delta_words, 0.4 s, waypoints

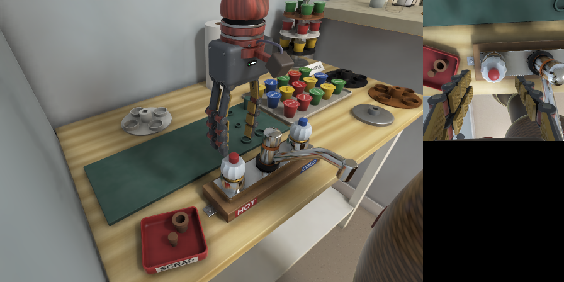R 41 281 372, -1 100 0, 81 1 59, 65. Camera 471, -1 62 78, 100 2 0

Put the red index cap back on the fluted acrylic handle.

R right 2 up 66 tipright 1 open 14
